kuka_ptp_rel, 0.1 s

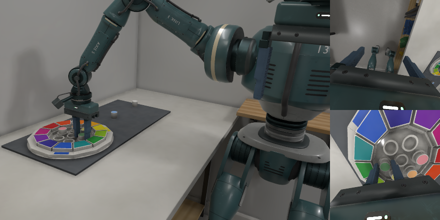R joints -43 138 -38 92 3 31 117, 306 -592 821, 0 -1 -100, 11 -99 1, 34. L joints 122 16 -99 75 -60 98 -121, 478 51 1127, 0 0 -100, 0 -100 0, 110. Torso joints 352. Base. Camera 874 62 1215, -82 -48 -32, -52 85 7

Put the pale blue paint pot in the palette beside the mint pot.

R: PTP_REL {A1 1.67, A2 0.88, A3 -1.23, A4 0.50, A5 0.01, A6 0.99, A7 -0.11}
L: PTP_REL {A1 0.01, A2 0.07, A3 0.01, A4 0.10, A5 0.00, A6 -0.02, A7 0.02}
